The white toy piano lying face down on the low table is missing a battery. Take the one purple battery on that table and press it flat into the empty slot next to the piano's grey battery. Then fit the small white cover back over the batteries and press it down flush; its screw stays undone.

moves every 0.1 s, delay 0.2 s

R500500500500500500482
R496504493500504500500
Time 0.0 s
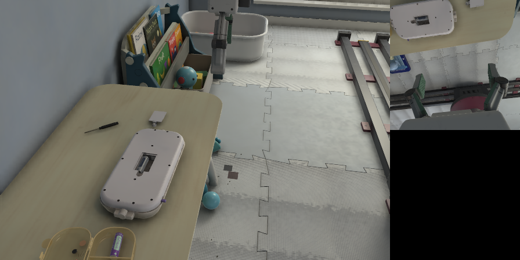C535 R512576423500600500516500599126e602434419

R488510483500510500466
R479517469499517500500
R471523458499523500471
R466527451498527501500
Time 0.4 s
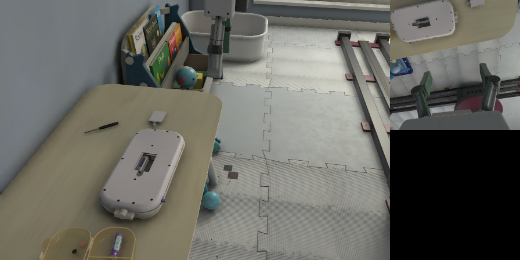C535 R508579418500600500525500597091e599437417

R464530447499529501472
R464530446498530501500
R464530446499530501473
R464530447499530502500
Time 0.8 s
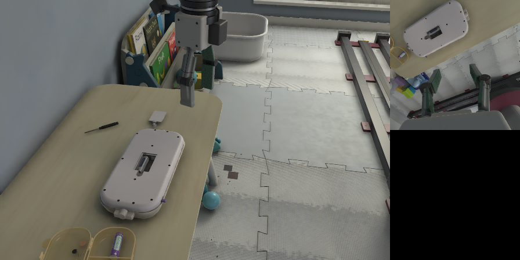C535 R497589400499600499556501583056e589448409

R463530446499530502472
R463530446498530502500
R463529446498530502500
R464530447499530502500
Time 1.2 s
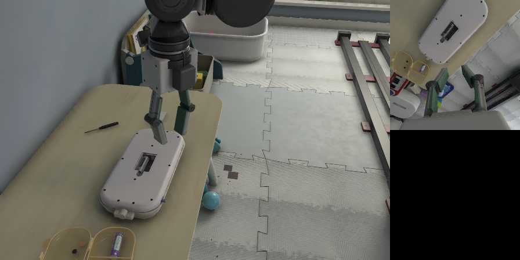C535 R486598384498600499578503562027e582458402

R464530447499530502500
R465533449499530502500
R467537451499530502500
R473538460499527502500
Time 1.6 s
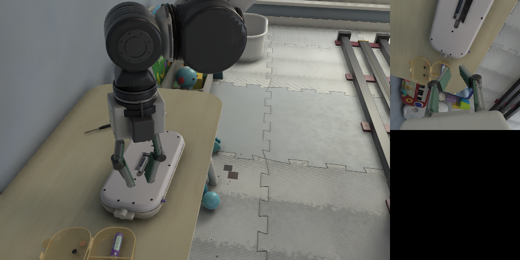C535 R473608366496600499595505531022e575474392

R482536474500522502500
R491526487500514502500
R496515495
hold
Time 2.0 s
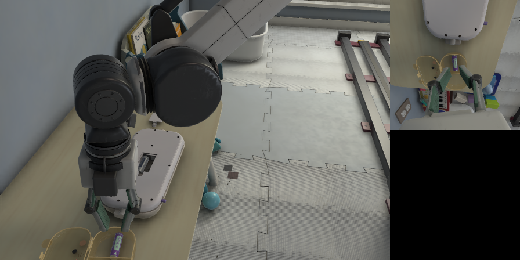C535 R465622353494600500600506499022e570496384

hold
hold
R500501500
R500510500
R500520501500500501500
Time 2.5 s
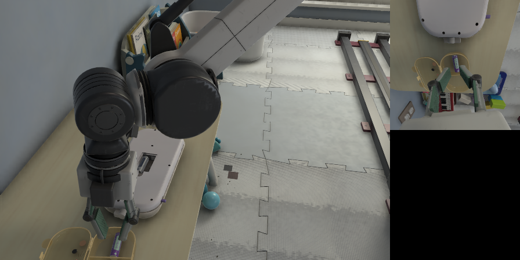C535 R465623353493600500600507497022e570497384

R500524501
R500521500
R500516500
R501511500
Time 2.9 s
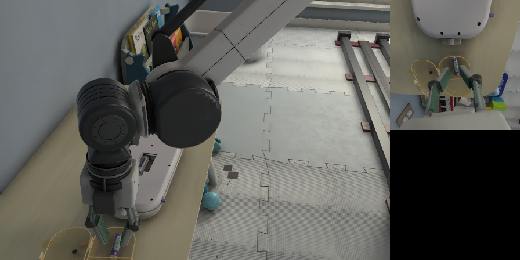C535 R465628353492600500600508497022e569500383

hold
hold
R500501500
hold
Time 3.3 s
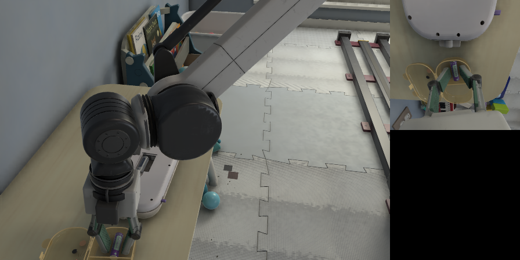C535 R465632353492600500600508497022e569504383

hold
R500501500500500500478
hold
hold
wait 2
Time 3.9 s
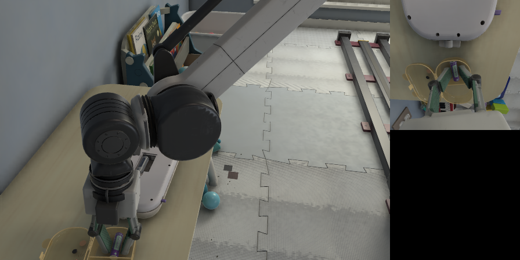C535 R465633353492600500600508497015e569504383

hold
R500492500
R500479500
R500469502500491500500
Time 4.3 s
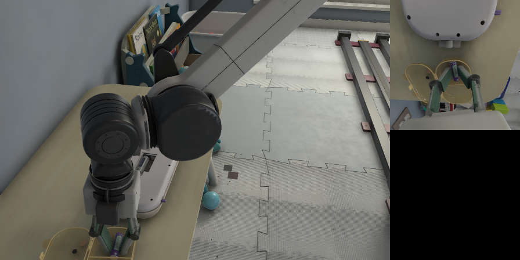C535 R465633353492600500600508497014e569504383

R501467505500476499500
R502472511500463499500
R504478517500455499500
R505484523500453499500
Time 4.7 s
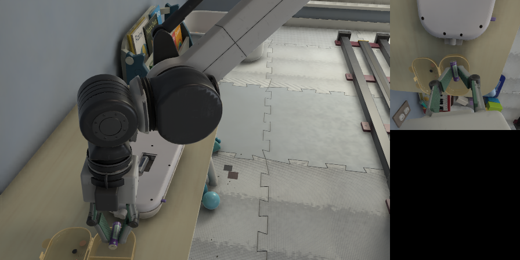C535 R465624353492600500599508508014e570497384

R506488526501452499500
R506492528501452499500
R506495529501452498500
R506498529501453498500
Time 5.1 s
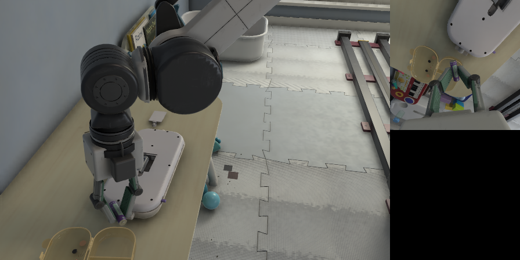C535 R466618360494600496581507558014e570490389

R506498530502453499500
R506498530502452500500
R506498530502452500500
R506499530501452500500
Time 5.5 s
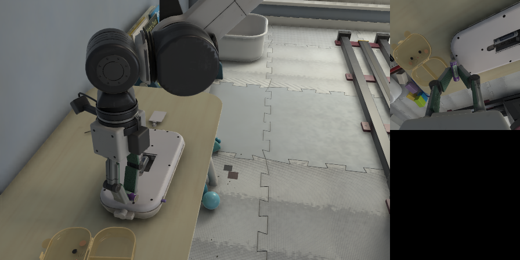C535 R468617370498600495538505592014e570487394

R507499530501452499500
R507499529502452500500
R506499530502453500500
R506499529501453501500
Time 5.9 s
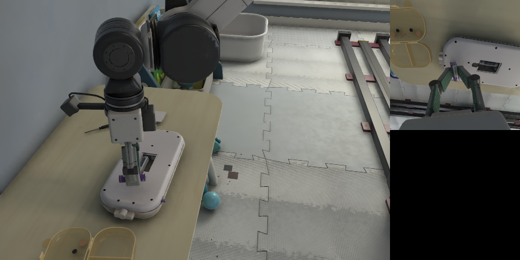C535 R471616382501600497476503597014e570484400

R506500530501452500500
R506501530501452501500
R506502530501452501500
R505503526501457501500
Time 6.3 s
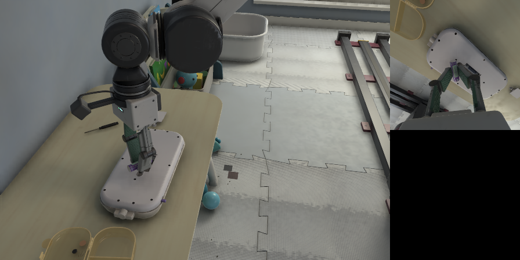C535 R473616392501600499428502569014e570481405

R504505520501465501500
R503505512501476500500
hold
R500501502500495500500
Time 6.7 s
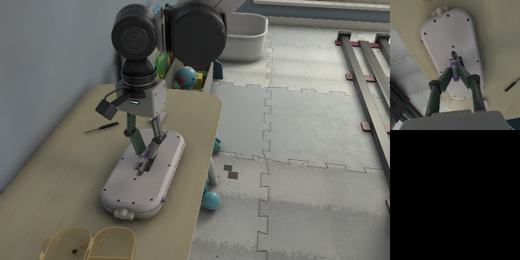C535 R474617400500600500405500532014e570480408

hold
hold
R500500500
R500501500
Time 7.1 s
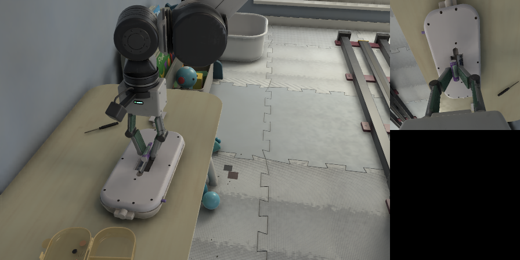C535 R474618401500600500402500521014e570481408

R500507501
R500512501
R501515501
R501513500
R500510500
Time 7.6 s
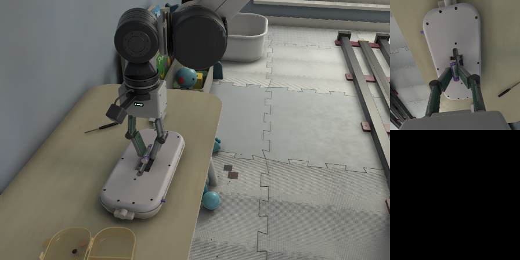C535 R474620401500600500402500521014e569483408

R500507500
hold
R500502500500500500510
R500501500500500500506
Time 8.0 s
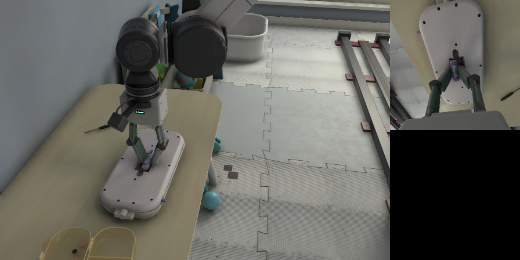C535 R474624401500600500402500521014e569485408

hold
hold
R500499500
R500495500
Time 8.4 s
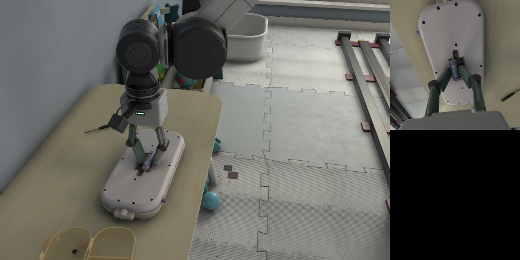C535 R474624401500600500402500521020e569485408

R499490500
R497488500
R495489500
hold
hold
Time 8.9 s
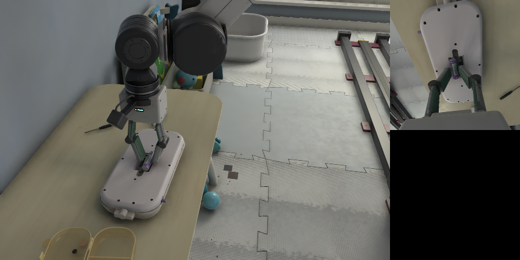C535 R474621401500600500402500521020e569483408

R499499500
hold
hold
hold
R500500500500500500480
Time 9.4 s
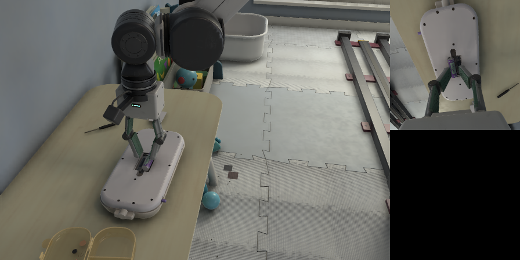C535 R473620401500600500402500521020e569483408

hold
hold
hold
hold
hold
